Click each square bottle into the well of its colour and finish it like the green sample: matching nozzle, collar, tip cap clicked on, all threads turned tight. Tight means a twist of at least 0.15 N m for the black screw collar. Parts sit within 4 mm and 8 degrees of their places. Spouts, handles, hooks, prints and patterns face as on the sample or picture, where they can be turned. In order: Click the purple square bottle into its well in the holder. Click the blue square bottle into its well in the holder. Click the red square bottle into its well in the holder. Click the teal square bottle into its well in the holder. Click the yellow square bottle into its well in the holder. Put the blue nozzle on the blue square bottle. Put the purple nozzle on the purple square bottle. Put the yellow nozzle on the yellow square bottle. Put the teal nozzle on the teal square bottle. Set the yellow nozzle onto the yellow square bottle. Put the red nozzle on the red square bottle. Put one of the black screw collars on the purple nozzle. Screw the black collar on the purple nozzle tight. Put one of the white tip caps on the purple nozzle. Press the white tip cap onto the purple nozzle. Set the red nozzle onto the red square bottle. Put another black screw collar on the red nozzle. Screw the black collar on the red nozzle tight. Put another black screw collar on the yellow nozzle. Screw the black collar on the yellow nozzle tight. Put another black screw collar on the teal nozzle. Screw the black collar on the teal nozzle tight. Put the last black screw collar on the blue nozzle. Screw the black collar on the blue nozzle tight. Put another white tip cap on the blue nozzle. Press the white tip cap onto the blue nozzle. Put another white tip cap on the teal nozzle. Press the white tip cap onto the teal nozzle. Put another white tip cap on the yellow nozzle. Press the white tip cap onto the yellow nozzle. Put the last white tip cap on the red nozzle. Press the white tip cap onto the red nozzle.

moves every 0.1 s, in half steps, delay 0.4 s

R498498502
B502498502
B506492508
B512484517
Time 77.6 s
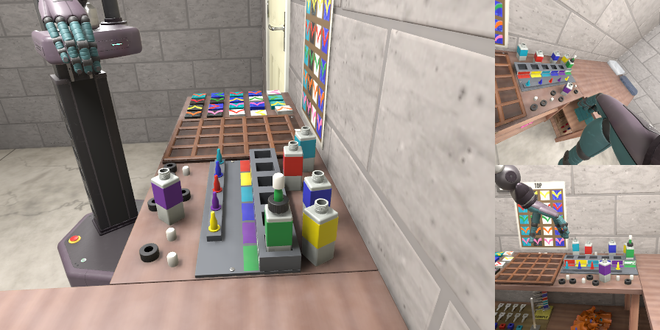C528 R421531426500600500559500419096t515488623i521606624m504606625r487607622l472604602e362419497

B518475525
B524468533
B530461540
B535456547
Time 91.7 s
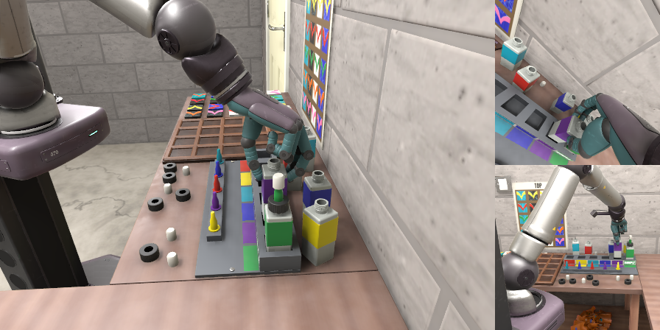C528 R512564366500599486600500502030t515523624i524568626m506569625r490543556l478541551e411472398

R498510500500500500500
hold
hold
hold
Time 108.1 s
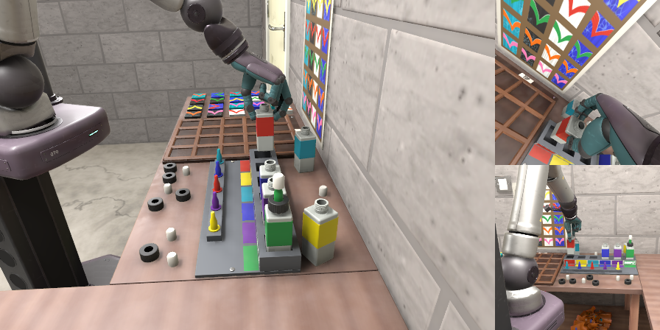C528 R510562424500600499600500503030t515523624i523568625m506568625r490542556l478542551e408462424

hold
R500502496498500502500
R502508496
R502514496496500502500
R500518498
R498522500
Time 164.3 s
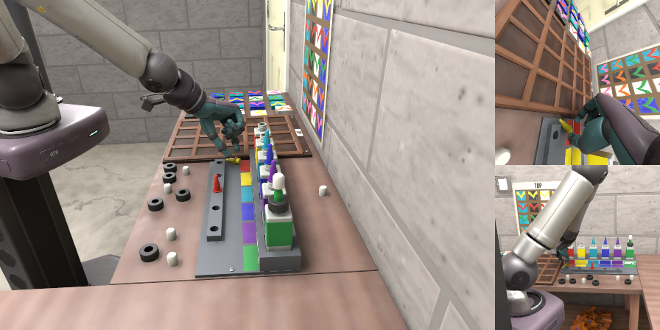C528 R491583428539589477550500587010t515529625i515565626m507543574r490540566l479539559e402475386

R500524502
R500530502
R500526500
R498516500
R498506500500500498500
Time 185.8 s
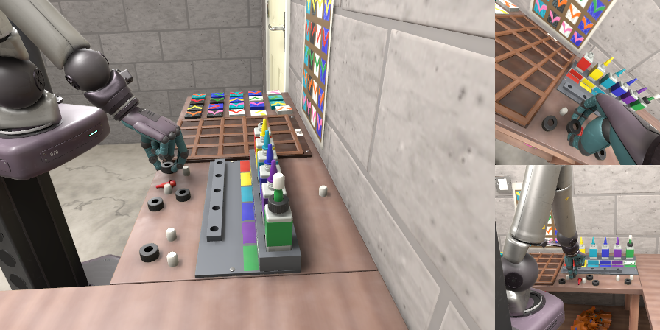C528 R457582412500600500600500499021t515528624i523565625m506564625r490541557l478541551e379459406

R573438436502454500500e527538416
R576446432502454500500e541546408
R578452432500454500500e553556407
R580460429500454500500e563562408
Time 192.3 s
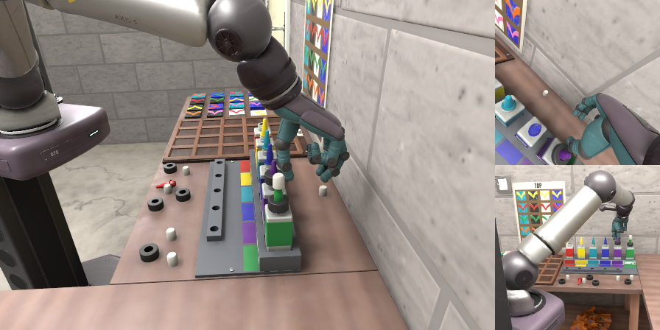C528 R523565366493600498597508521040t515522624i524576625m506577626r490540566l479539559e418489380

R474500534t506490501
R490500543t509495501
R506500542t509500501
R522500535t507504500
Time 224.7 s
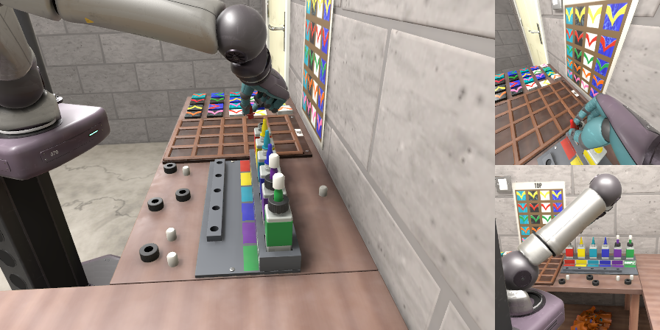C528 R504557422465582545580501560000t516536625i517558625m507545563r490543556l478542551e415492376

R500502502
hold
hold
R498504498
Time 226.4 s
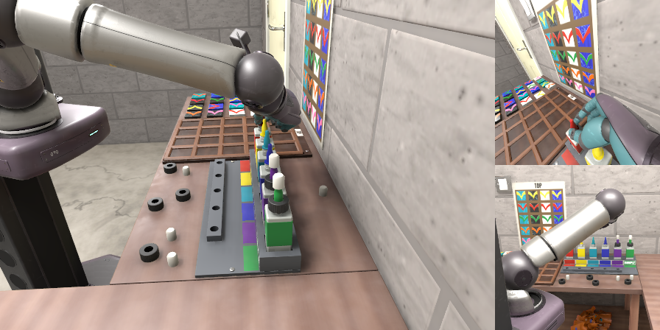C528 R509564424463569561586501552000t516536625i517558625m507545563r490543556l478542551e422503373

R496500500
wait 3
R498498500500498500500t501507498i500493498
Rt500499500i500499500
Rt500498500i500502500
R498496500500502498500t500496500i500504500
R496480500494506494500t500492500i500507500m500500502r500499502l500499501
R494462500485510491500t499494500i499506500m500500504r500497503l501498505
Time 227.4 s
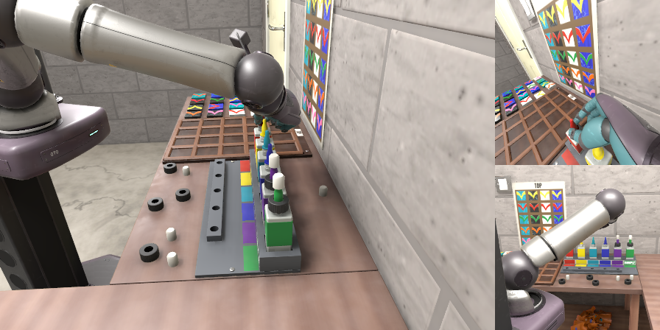C528 R509564424462569561586501552000t517537625i517559626m507545563r490543556l478542551e422503373

R490452503475516485500i499502500m500499507r500499505l500499503
R488456505469520484500m500500506r500499503l501498505
R482462505465522482500m499501504r500500502l501499504
R478466505463522484500m499500502r500500502
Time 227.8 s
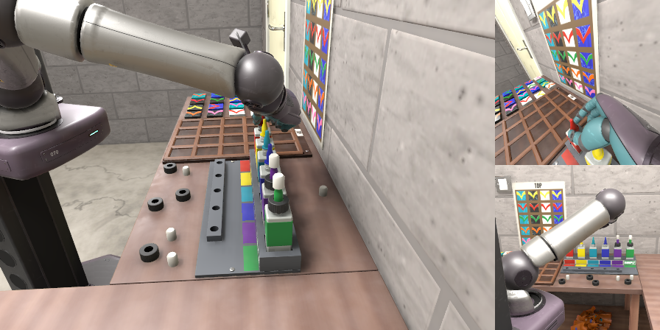C528 R509563424464571561586500551009t516530625i516565626m507545564r490542557l478541552e420500373

R474468503463522484500m500500502r500500502l500500502
R470472506461522484500r500500502l500500502
R468476506461522486500m500500502r500500502
R464482506461522488500r500500502
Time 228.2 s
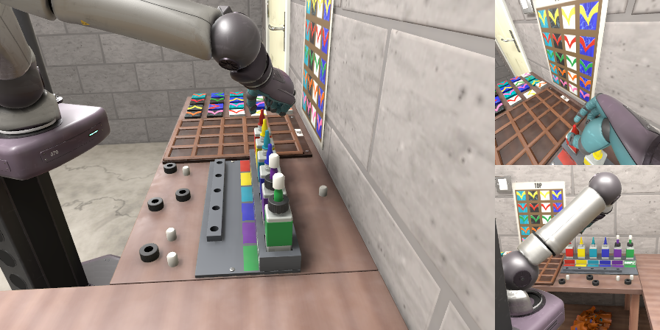C528 R508557424476582552591500542012t516528625i515566626m506545570r490541561l479539557e413488377

R464488506461522490500r500500502
R464494506459522490500m500499501
R466502508460524492500
R468508506462522494500
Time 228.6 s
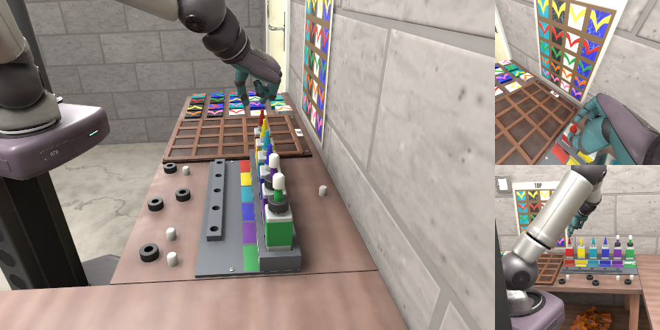C528 R504552424490593534596500529011t516528625i516565626m506545573r490541564l479539559e402473389

R478508503474516495500
hold
R496500498
R498498498498500500500
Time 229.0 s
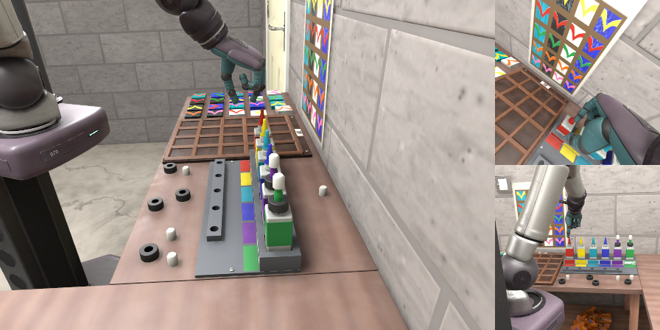C528 R498552424498600509599500514011t516528625i516565626m506544574r490541566l479539560e393459412

R498498500
hold
hold
hold
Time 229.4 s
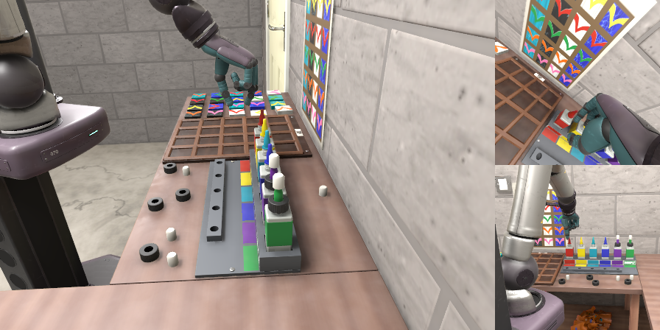C528 R497553424500600500600500509011t516528625i516565626m506543574r490541566l479539560e392458417

Rt499496501i500506501m500500504
Rt499484502i501519502m499503521
Rt499470500i504530500m498525542
Rt500466497i508532497m499549544
Rt501475497i506522497m501559527
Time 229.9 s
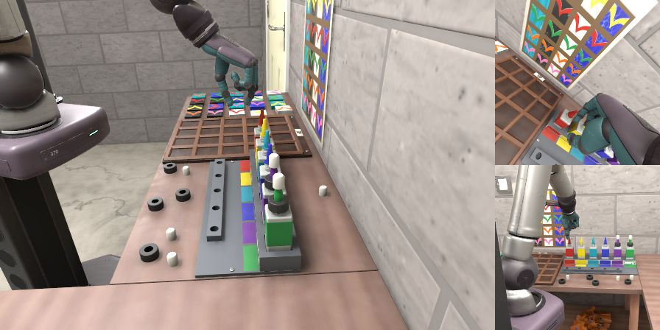C528 R497553424500600500600500509011t516528625i516565626m506543574r490541566l479539560e392458417

Ri504510497m502537507
Rt500496499m501518499
hold
hold
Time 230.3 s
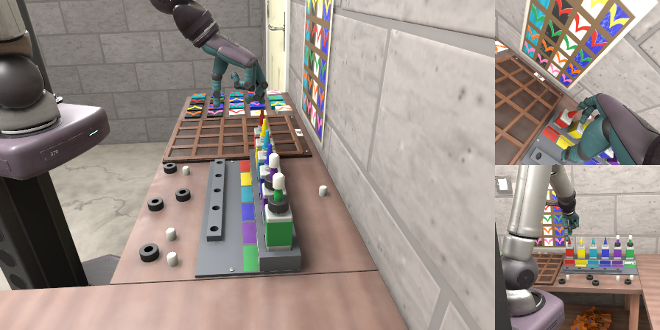C528 R497553424500600500600500509078t515496625i521600626m504578623r490541566l479539560e392458417

hold
hold
hold
hold
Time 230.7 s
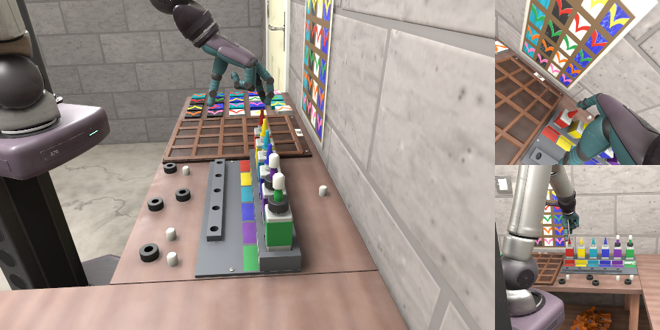C528 R497553424500600500600500509096t515488623i523601626m506607625r490541566l479539560e392458417

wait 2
R472512500500492500500t500511502i501496500m500492501
R444528499500484500500t500516502i501491500m500487501
R418548499500476500500t500514500m500487500
R406560497500472500500t500509500i500496498m500489500
R402570497500470500500t500510500i500493499m500488500
R400574498502470500500t500512500i500490500m500488500
R400576500502470500500t500510500i500489500m500488500
R402576497500470500500t500502500i500490500m500495500
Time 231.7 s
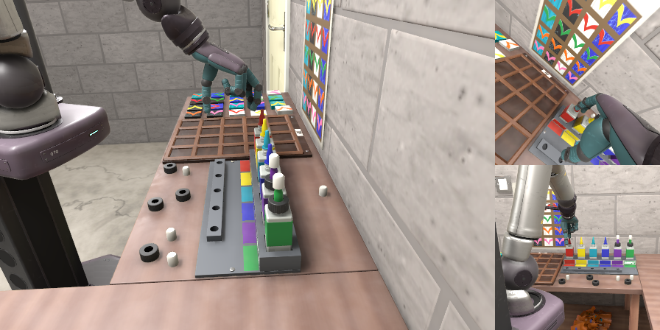C528 R490557424500600500599500517075t515503625i524592627m506595625r490541566l479539560e388458415

R406576499500470500500t500502500i500495500m500496500
R414572499500472500500t500501500i500499500
R430564500500476500500t500507499i500498499m500495499r500500499l500500499
R448550499500482500500t500502500i500498500m500498500r500499500l501500500
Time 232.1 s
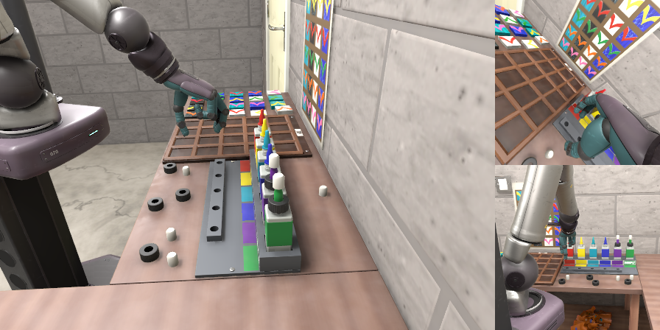C528 R473569424500600500594500534051t515515625i524582626m506580625r490541566l479539560e382460404

R470530500t500499500i500499500m501501500
R486514501t500498500r500500501
R496504500500498500500m500502500
hold
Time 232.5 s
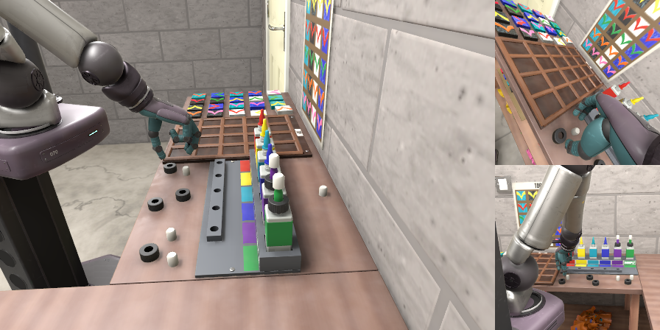C528 R458582424500600500587500549043t515518625i524577625m506575625r490541565l479539560e377467390

hold
R500510500t500505500i500495500m500495500
R502522500500500502500
R502524500t500505500i500495500m500495500
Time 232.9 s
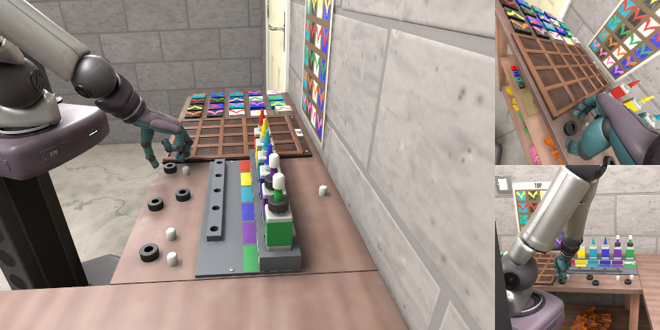C528 R454586424500600500585500553043t515518624i524576625m507576625r490540566l479539560e377470385

R502516500t500504500i500495500m500495500
Rt500504500i500495500m500495500
R498502500t500504500i500495500m500495500
Rt500504500i500495500m500495500
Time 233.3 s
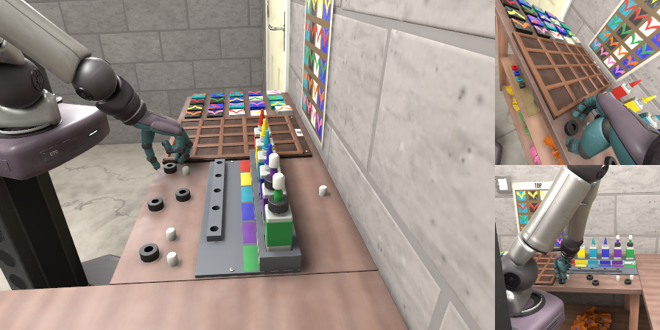C528 R454588424500600500585500553036t515521624i524572625m506573625r490540566l479539560e378471384

Rt500504500i500495500m500495500
R498500500t500499500i500499500m500495500
Rt500504499i499498499m500499499
Rt501511497i499496498m500498498r500500498l500500498
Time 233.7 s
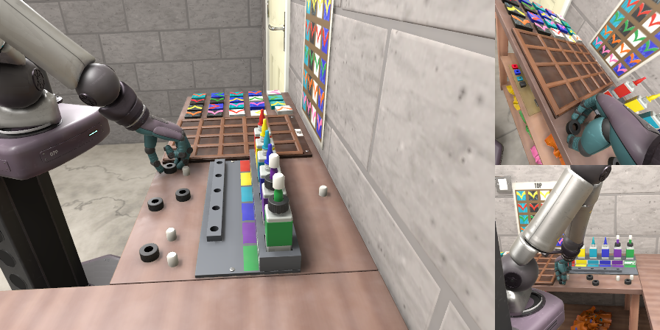C528 R455590424499600500585500553026t515525624i524566625m506567625r490540566l479539560e381471383

Rt501513497i499495499m500497498r500500497
Rr500500497l500500497
R500494502i499494499r500500497
R508468502500494500500m500495498r500500497l501500497
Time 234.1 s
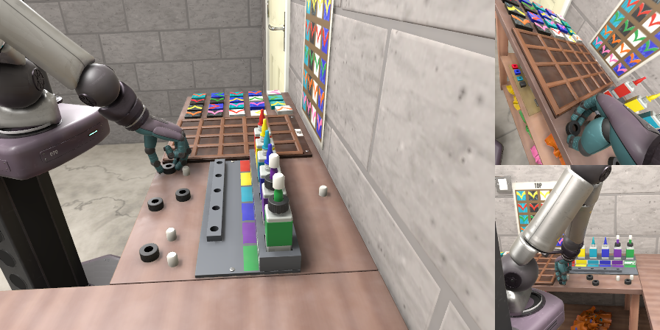C528 R455590424499600500585500553023t515525625i524564626m506563626r490540566l479539560e381472383

R524438501500488500500i499493498r500500497
R550414501500478498500r500500497l500501498
R574406502500472498500t501511497r500501497l500500498
R594406503500466500500t501512497l500500498
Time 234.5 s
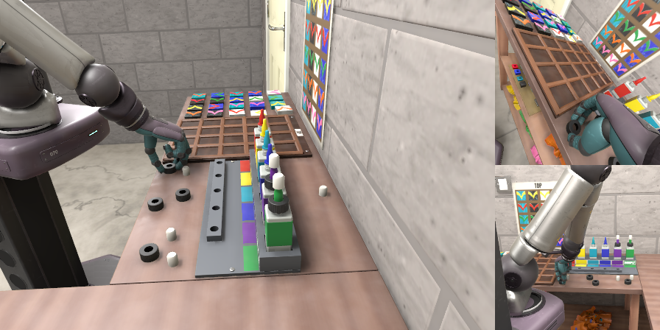C528 R455590424499600500585500553021t515527624i524564626m506564625r490540562l479539557e381471383

R602410502500466500500t501513497i499493498r500501498l500501498
R606414504500464500500
R608418504500464500500t501514496i499492497m500494498r499501499l500501499
R610422504500464500500r499501499l500501499
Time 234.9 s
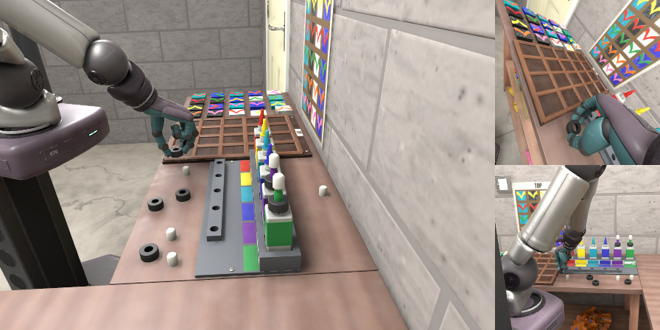C528 R462578424500600500578500562021t515527624i524564626m506564625r490540559l479540554e378469386

R614428504500466500500
R616436504500466500500r500501499
R614452504500468500500
R590482503500472500500
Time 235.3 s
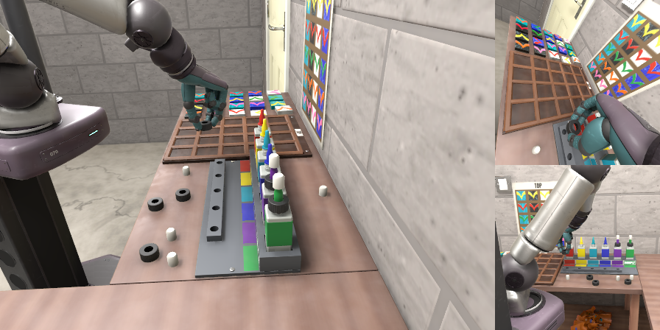C528 R480563425500600500564500577021t515528624i524564625m506564625r490541557l479541552e388472383

R560510503500480498500
R528518498
R510510499500496498500
hold
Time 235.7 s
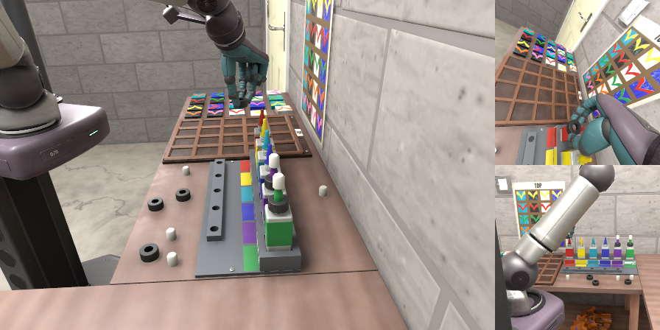C528 R500552425499600500546501589021t515528624i524564625m507564625r490542556l478542551e407481381

hold
hold
R500510500
R500522500498500500500
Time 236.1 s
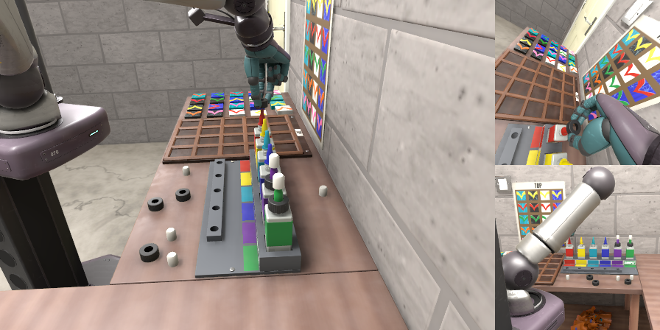C528 R508553425500600500538500592021t515528624i524564625m507564625r490543556l478542551e416487381

R500536502
R500544502t503514496i498493498
R498542500500500500500
R498534500
R498524500
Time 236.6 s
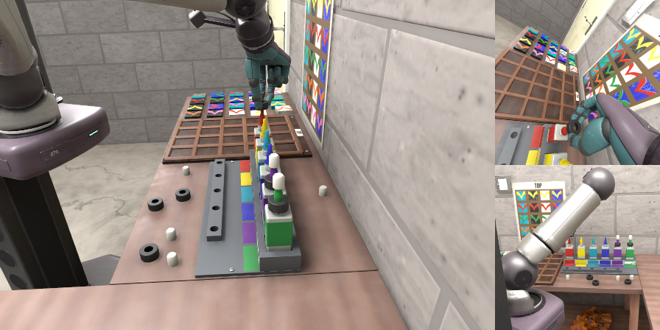C528 R509555425500600499538501592021t515528624i524564625m507564625r490543556l478542551e417487381

R498516500500508500500
R498508500500546500500
R498504500500590500500
R498504500500622500500
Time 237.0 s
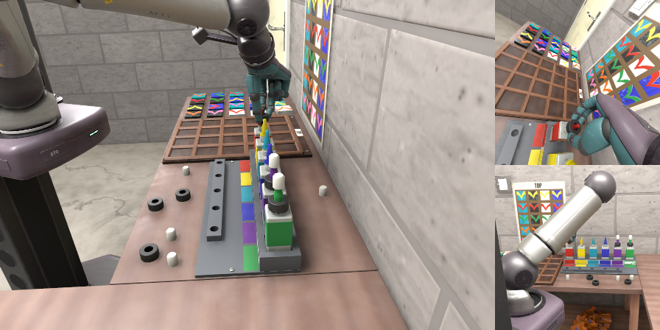C528 R509562425499600499538501592021t516528624i524564625m507564625r490543556l478542551e418490380

R498506500500632500500t500514496i499492498
R498506500500622500500
R498504500500606500500
R498504498500592498500e494446649
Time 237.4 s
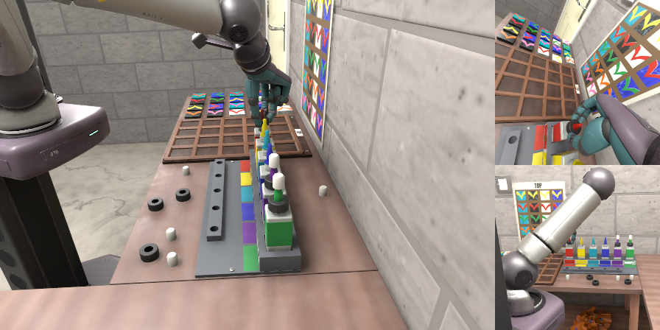C528 R509564425499600499557502582021t516528624i523564625m506563625r490543556l478542551e415485382

R498502498500566498500t504515497i499495499
R498502498500538498500
R498502498
hold
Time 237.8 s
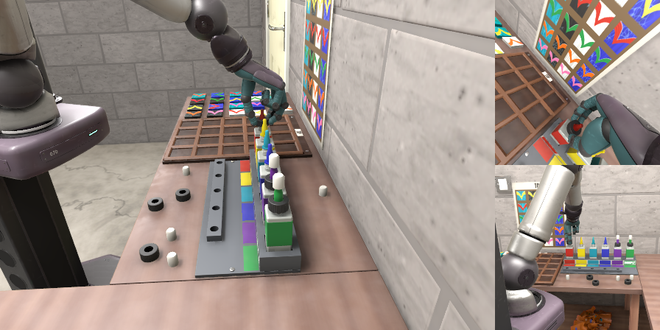C528 R509564425498600500597502524021t513527624i524563625m506563624r490543556l478542551e409467406

hold
R513502513498500504500t502513497m499496499
R527502525498500508500t501505499i500498500m500498500
R542504528501500510500t500499500i500501500m500501500
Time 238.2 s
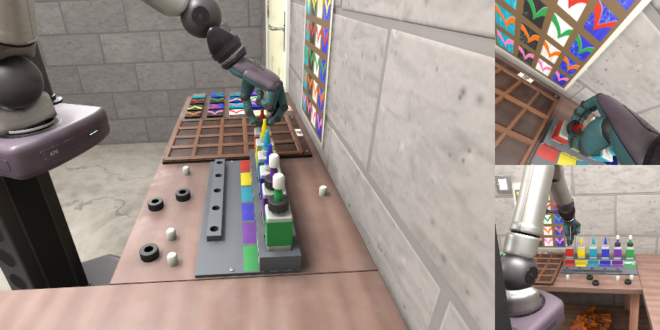C528 R509564425499600501600501495021t514527624i524563625m506563624r490543556l478542551e409463420

R549504523501500510500t502501499i500506500m501504500
R550504503t500501499i500507500m500507500
R545500487t498496499i500512500m500512500r500500503l500498502
R535498474m500510501r500499504l501498503
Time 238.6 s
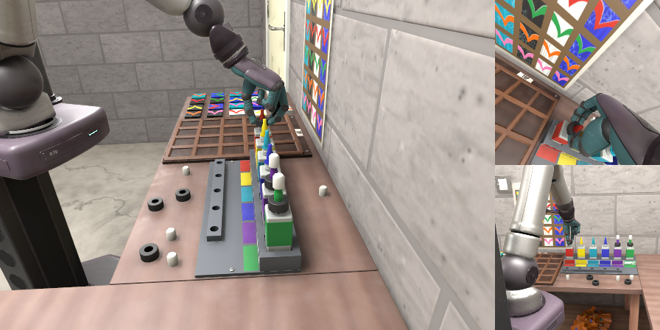C528 R510564426497600500600503495023t513523625i523561625m506562624r490543556l478542551e410463421

R522498465r500498507l501498505e516516471
R504498460t495498500l500500504e504510470
R488498461t493497500i500501500m500501500r500500504l500500502e493502474
R472498469t493496500r500500502l500500502
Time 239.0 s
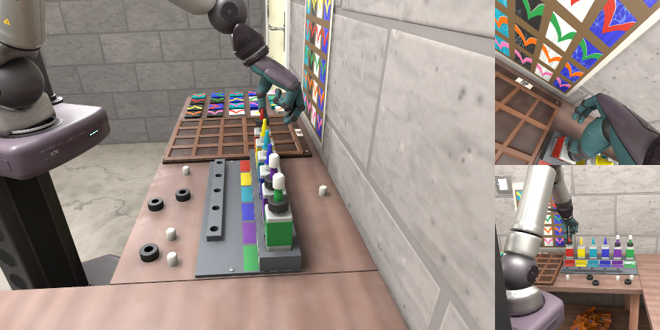C528 R519565429492600500600508495036t517518624i523569625m506569624r490542556l478541552e418467421

R463500482t494494500r500500502
R460500500t497492500l500500502
R461502514t500492500r500500502
R471500528t502493501
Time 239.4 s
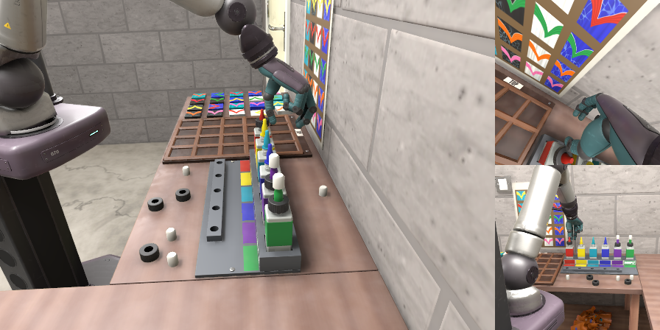C528 R521565423492600500600508495039t516521624i524576625m507576625r490541564l478540557e419469416

R484498537t505495501l501500501
R502498538t507498501
R516498535t508501501
R529500524t508505501
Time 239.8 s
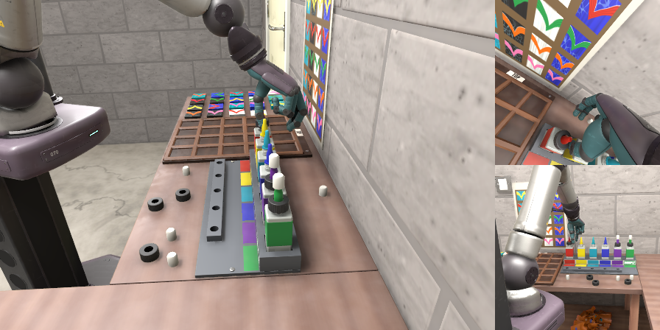C528 R515565422492600500600508495046t508515623i524576625m507576625r490541566l478539559e414466417

R535498512t506509500
R536498494t503510500
R529498478t500508499
R516498469t498505500
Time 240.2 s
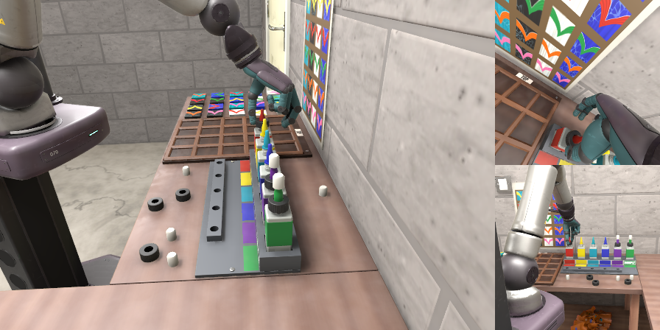C528 R515565428492600500600508495054t514507624i524576625m507576625r490541567l479539560e416467420

R504500464t497502500
R488498465t496500500
R476498471
R465500482t496497500
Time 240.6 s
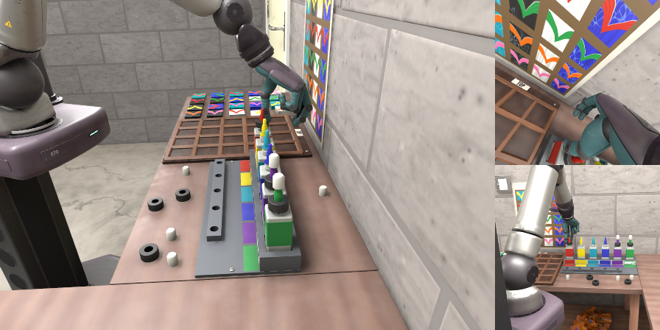C528 R521566427492600500600508495043t519518624i524576625m507576625r490541567l479539560e420469419

R460500494t497494500
R461502510t498492501
R465502524t501490501
R480500535t504490501
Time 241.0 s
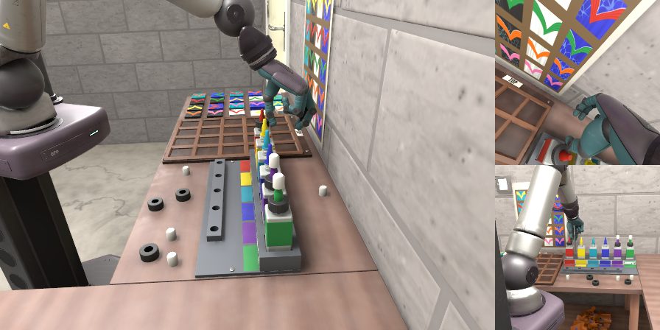C528 R521565422492600500600508495038t517522624i524576625m507576625r490541567l479539560e419469417

R492500542t508492501
R512498539t510498501
R524500533t510504501
R533500516t507508500
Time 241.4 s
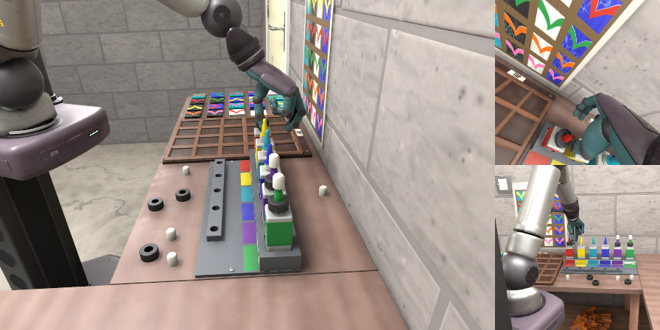C528 R515566422492600500600508495041t508520624i524576625m507576625r490541567l479539560e415466417

R536498500t503510500
R529498484t500508500
R523498473t499505500
R508500465t497502500
